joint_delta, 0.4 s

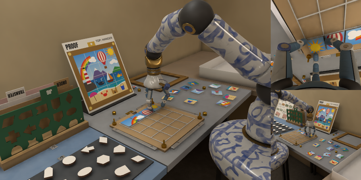R joints -51 45 -58 103 45 58 -76, 515 82 852, 0 0 -100, 63 78 0, 56, tips 0 -36 147, 32 18 146, -31 18 147. Torso joints 466. Base. Camera -178 769 1321, 71 -59 -37, -66 -75 -6

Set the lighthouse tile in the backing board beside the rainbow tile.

R489471476522480506491507t500497500i503502501m497502500 B500500500
